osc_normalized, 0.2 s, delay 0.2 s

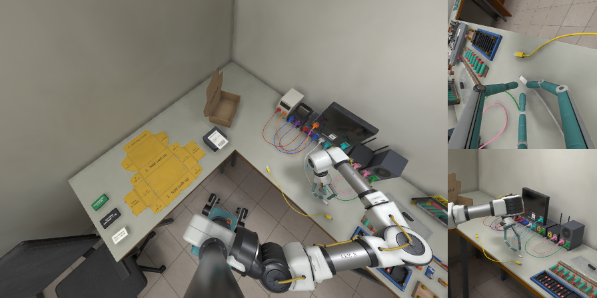R 460 -476 39, -27 -61 -74, 31 68 -67, 22, tips 0 -18 200, 15 8 199, -15 9 200. Base. Camera 162 15 930, 34 16 -93, 42 -91 -1

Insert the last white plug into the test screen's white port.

[-0.018, -0.019, -0.005, 0.000, 0.001, -0.007, 0.75, 0.000, 0.000, 0.000, 0.000, 0.000, 0.000, 0.000, 0.000, 0.000, 0.000, 0.000, 0.000]
